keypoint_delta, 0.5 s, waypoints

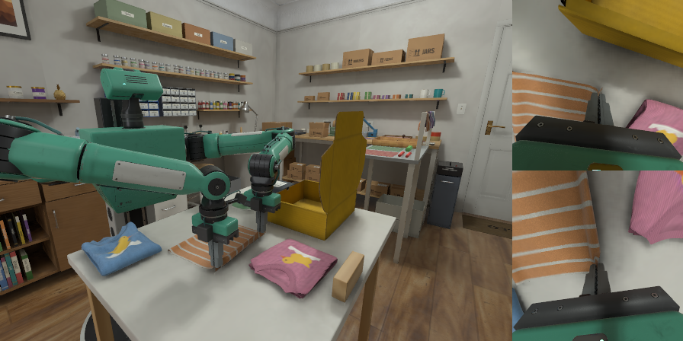R -101 373 535, 1 100 -1, 85 -1 -52, 2. L 17 375 712, -1 100 0, 85 1 -53, 2. Base. Camera 401, 0 25 97, 100 0 0

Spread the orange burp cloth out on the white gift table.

R491500478497501503504501497 L495501474499499502507500498 B500500500
